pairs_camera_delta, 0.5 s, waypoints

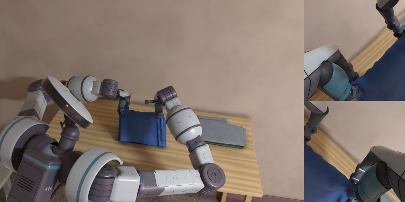R 39 67 1881, -3 76 65, -7 -65 75, 4, tips 23 38 154, 31 62 155, 7 63 155. L -155 48 1899, -4 76 65, -39 58 -71, 3, tips 22 -39 153, 32 -62 155, 6 -63 155. Base. Camera 1224, 5 -86 -52

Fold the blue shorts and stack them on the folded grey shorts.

R: position x=+4 y=-47 z=-21 rotation rx=+3.4 ry=+0.5 rz=-0.5 grip=-4 thumb thumb_x=+2 thumb_y=+34 thumb_z=-12 index index_x=-3 index_y=-20 index_z=-9 middle middle_x=+0 middle_y=-11 middle_z=-6 | L: position x=+4 y=-47 z=-21 rotation rx=+3.6 ry=+0.8 rz=-0.4 grip=-3 thumb thumb_x=+2 thumb_y=-30 thumb_z=-11 index index_x=-4 index_y=+20 index_z=-9 middle middle_x=+1 middle_y=+11 middle_z=-6 | base forward=+0 left=+0 turn_left=+0.0
